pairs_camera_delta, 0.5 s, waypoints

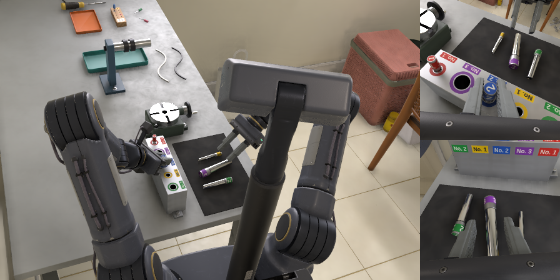R 50 40 1469, -71 70 3, -58 -61 54, 38. L -134 54 1365, 49 8 87, 71 54 -45, 17. Camera 1120, 9 -71 -70

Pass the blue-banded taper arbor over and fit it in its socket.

R: position x=-21 y=+27 z=+8 rotation rx=-0.1 ry=+0.4 rz=+0.4 | L: position x=+0 y=+0 z=-1 rotation rx=-0.1 ry=-0.1 rz=+0.1 grip=+10
